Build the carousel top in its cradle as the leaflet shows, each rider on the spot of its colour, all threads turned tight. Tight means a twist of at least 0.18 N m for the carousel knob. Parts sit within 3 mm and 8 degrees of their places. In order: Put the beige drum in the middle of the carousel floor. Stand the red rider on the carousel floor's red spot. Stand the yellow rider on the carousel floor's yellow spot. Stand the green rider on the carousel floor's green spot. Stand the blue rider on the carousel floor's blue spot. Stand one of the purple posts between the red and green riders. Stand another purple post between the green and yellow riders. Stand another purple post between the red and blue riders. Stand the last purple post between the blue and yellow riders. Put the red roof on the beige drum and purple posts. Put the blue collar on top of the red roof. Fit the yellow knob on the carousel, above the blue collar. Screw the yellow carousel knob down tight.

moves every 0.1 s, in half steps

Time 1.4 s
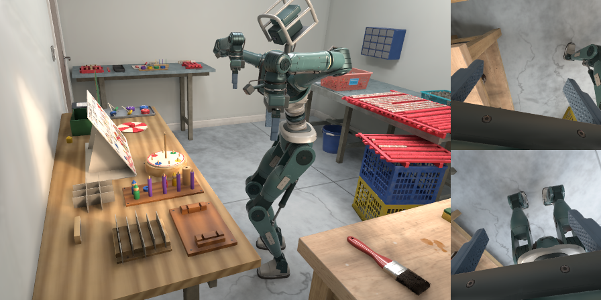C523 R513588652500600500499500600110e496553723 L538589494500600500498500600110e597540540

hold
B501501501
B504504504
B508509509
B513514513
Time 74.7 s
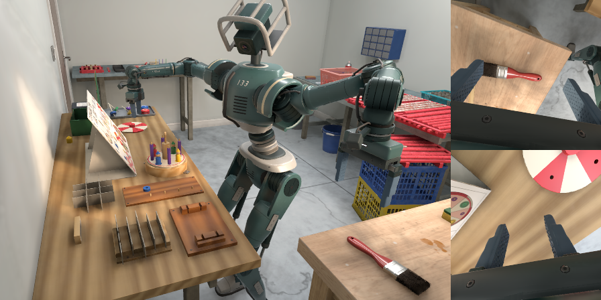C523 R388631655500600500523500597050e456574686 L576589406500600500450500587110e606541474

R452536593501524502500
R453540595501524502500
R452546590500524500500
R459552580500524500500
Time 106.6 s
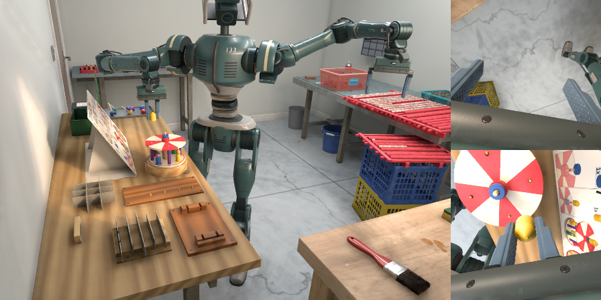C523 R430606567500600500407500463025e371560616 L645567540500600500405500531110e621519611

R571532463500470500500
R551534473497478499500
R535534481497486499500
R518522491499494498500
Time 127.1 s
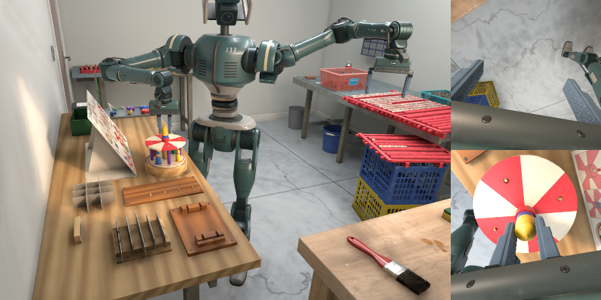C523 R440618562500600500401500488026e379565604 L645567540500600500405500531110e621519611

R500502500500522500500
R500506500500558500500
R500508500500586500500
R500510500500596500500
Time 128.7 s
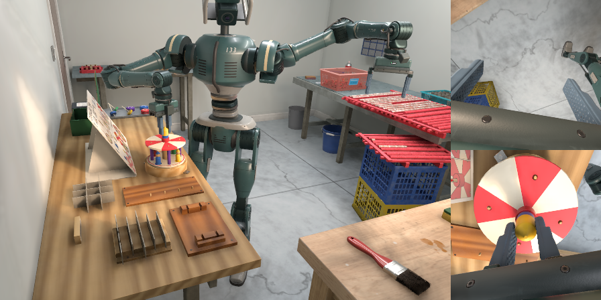C523 R440618562500600500575500566026e380573605 L645567540500600500405500531110e621519611

R500508500500598500500
R500506500500598500500
R500508500500598500500
R500508500500598500500
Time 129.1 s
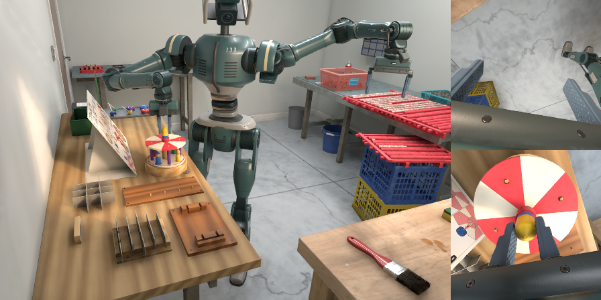C523 R440618562500600499600500502026e381576606 L645567540500600500405500531110e621519611

R500508500500596500500
R501506502500584500500
R503508501500568500500
R503508501500560500500
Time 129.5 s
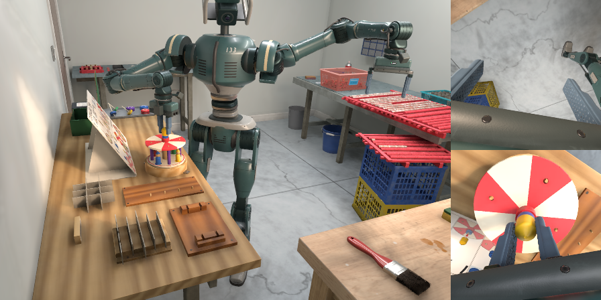C523 R440618562500600499586500449026e381578606 L645567540500600500405500531110e621519611

R503508501502558499500
R503508501502556499500
R502506499500554500500
R502506499500544500500
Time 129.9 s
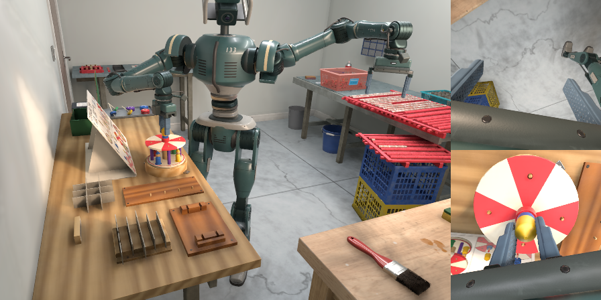C523 R440619562499600499560500420026e382580606 L645567540500600500405500531110e621519611

R502506499500530500500
R500506500500522500500
R500508500500520500500
R500508500500520500500
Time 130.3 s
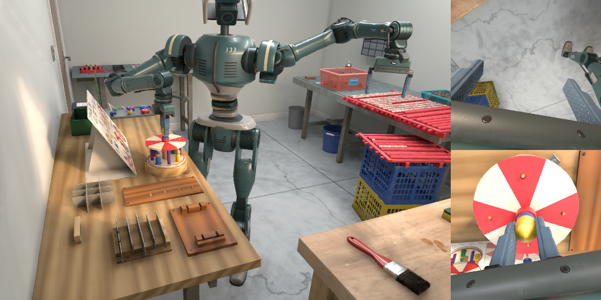C523 R440619562499600499547500412025e383581606 L645567540500600500405500531110e621519611

R500508500502520499500
R500508500502520499500
R500508500500520500500
R500500500500500500500
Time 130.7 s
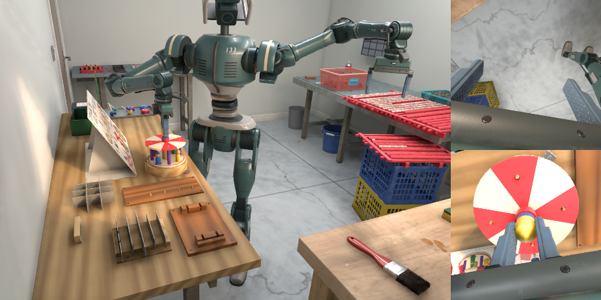C523 R440619562499600500536500407025e383582606 L645567540500600500405500531110e621519611

hold
hold
R500500500
hold
R500500500500500500518
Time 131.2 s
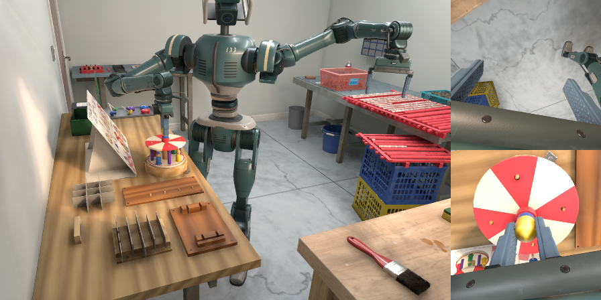C523 R440619562500600500539500408027e383582606 L645567540500600500405500531110e621519611

hold
hold
hold
R500500500500500500517
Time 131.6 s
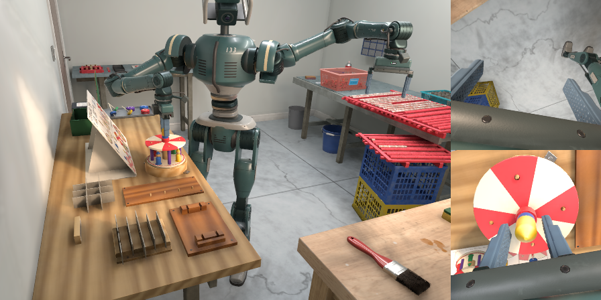C523 R440619562500600500539500408047e383582606 L645567540500600500405500531110e621519611

R500486500e496480493
R501462497e490454485
R513438486500494500500e496428466
R534428473500484500500e512414446
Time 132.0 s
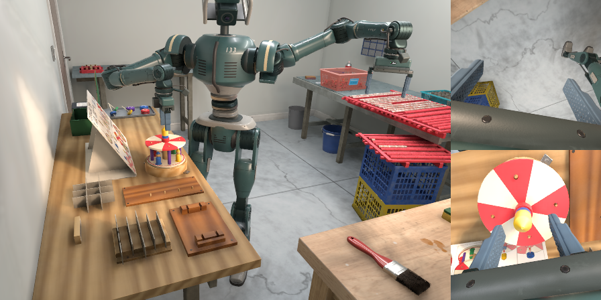C523 R442610560500600499542500409060e382573603 L645567540500600500405500531110e621519611

R552436457500474500500e533418433
R566454445502466499500e551444428
R574466439502462499500e562450429
R575470440500462500500e569452433
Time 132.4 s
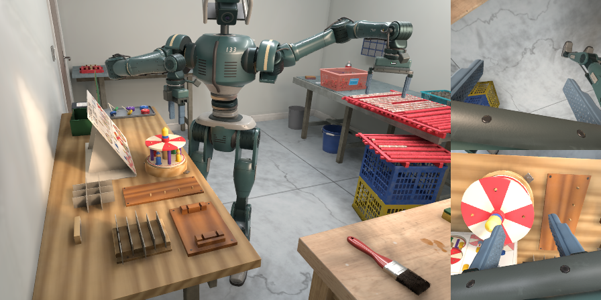C523 R456600549500600500563501422060e391559588 L645567540500600500405500531110e621519611

R566472445498466501500e564462446 Le500502500
R553478459500472500500
R534484471499482498500
R514498488
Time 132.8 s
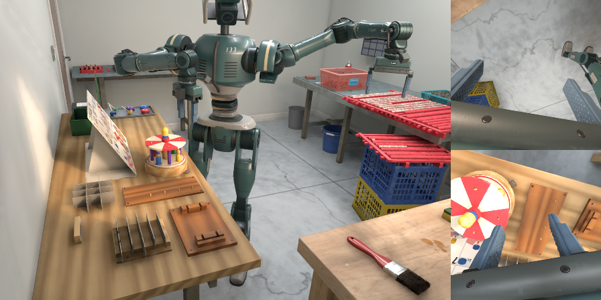C523 R466596541500600500575500434060e403554579 L645567540500600500405500531110e621519611

hold
hold
R498500501500500500500
hold
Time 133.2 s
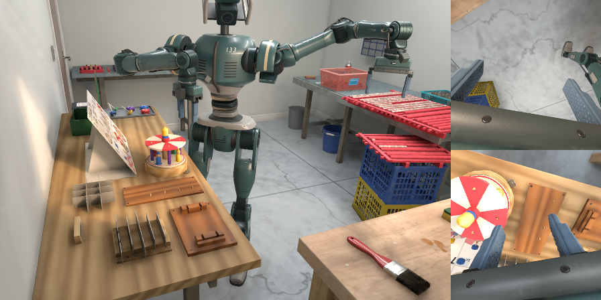C523 R466596541500600500575500434060e403554579 L645567540500600500405500531110e621519611

R500500500
hold
hold
hold
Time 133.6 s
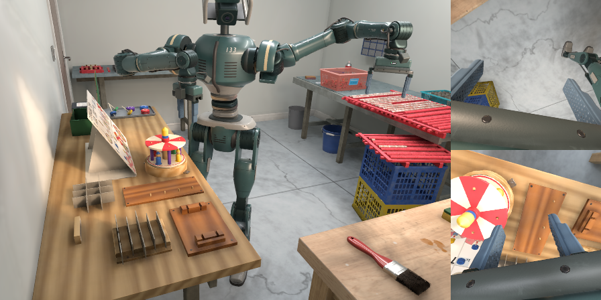C523 R466596541500600500575500434060e403554579 L645567540500600500405500531110e621519611

hold
hold
hold
hold
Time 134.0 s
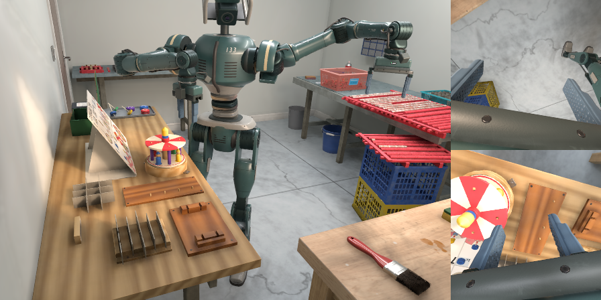C523 R466596541500600500575500434060e403554579 L645567540500600500405500531110e621519611

done
